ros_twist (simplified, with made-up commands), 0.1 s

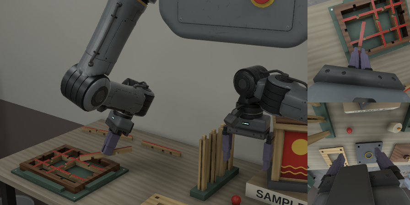R 121 17 178, 0 0 -100, 0 -100 0, 94. L 160 488 80, -36 25 -90, 58 82 0, 8. Base. Camera -860 -285 660, 82 48 -31, 51 -86 0

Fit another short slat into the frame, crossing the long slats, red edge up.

right_twist: {linear: {x: 0.000, y: 0.000, z: 0.000}, angular: {x: 0.00, y: 0.00, z: 0.00}}
right_gripper: {position: 0.094}
left_twist: {linear: {x: -0.089, y: 0.067, z: -0.002}, angular: {x: 0.02, y: 0.04, z: 0.72}}
left_gripper: {position: 0.000}
cmd_vel: {linear: {x: 0.000, y: 0.000}, angular: {z: 0.00}}
